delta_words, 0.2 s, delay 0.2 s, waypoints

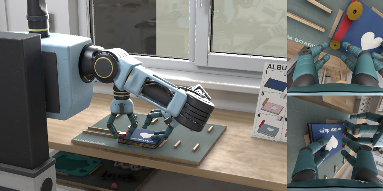R 24 647 1627, -72 64 26, -61 -77 21, 31, tips 18 -24 131, 19 24 131, -19 23 131, -19 -23 131. L -83 659 1620, 0 100 -8, 100 0 1, 31, tips 19 24 131, 19 -24 131, -19 -22 130, -19 22 130. Base. Camera 1513, 0 30 95, 100 1 0

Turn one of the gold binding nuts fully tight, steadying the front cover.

R down 4 tipright 1 open 9t499489502i500500500m500500500r500486502 L right 6 away 1 ccw 18 open 1t500500500i500500500m500499501r500500500 B500500500
